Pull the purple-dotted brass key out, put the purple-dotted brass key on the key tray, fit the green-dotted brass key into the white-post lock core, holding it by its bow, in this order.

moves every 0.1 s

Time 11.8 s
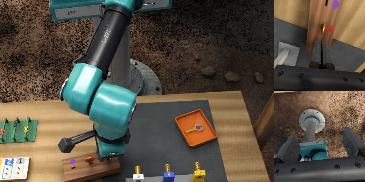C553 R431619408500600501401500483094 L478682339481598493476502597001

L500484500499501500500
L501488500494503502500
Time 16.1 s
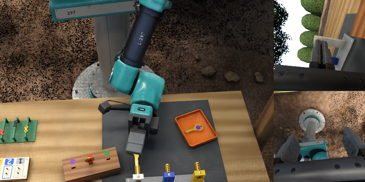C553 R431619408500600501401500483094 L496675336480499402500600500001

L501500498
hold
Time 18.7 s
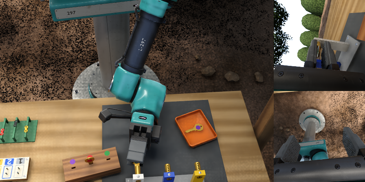C553 R431619408500600501401500483094 L497676331480499402500600499013

L505488523500500500540
L505477524500500500540
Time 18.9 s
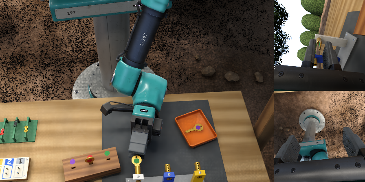C553 R431619408500600501401500483094 L498673336480499402500600499024

L504467523500500500540
L504463522500500500540
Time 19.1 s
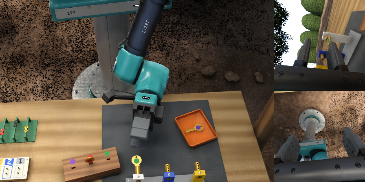C553 R431619408500600501401500483094 L499667341480499402500600499042

L503466519500500500540
L502474514500500500540
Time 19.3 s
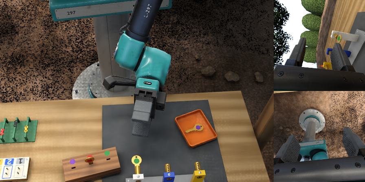C553 R431619408500600501401500483094 L500659346481499402500600499060

L501486507500501500534
hold
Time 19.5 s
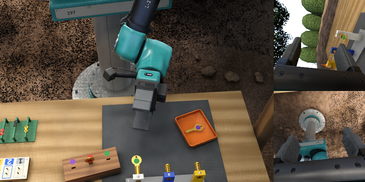C553 R431619408500600501401500483094 L500655348480499402500600499078

L500500500500500500500
hold
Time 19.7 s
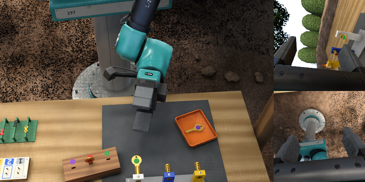C553 R431619408500600501401500483094 L500656348480499402500600499094

hold
hold
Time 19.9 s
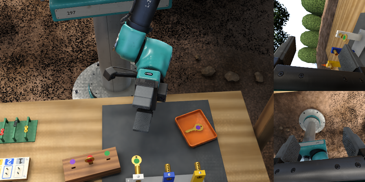C553 R431619408500600501401500483094 L500655348480499402500600499094

hold
hold
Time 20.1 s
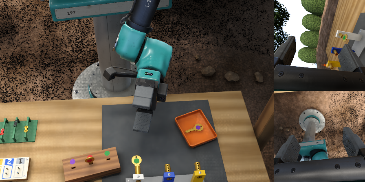C553 R431619408500600501401500483094 L500655348480499402500600499094

hold
hold
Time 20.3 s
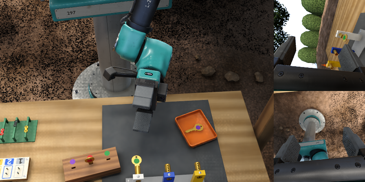C553 R431619408500600501401500483094 L500655348480499402500600499094

hold
hold
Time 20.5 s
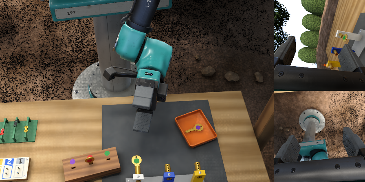C553 R431619408500600501401500483094 L500655348480499402500600499094

done
